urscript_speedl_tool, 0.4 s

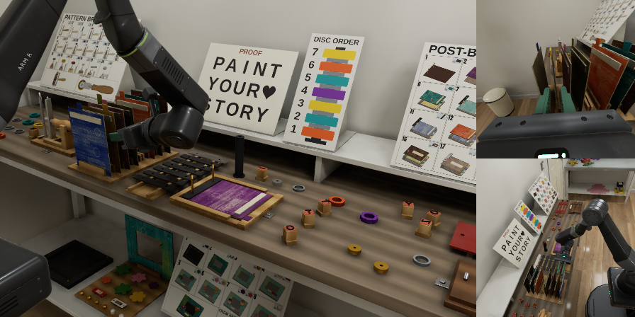R -288 346 1011, -78 28 57, 58 -4 82, 20. Base. Camera 462, 1 37 93, 100 -2 0

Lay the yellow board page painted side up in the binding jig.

speedl(in_tool([0.001, -0.001, 0.041, 0.06, 0.02, -0.02]), a=5)
rq_move(209)
set_base([0.000, 0.000, 0.000])
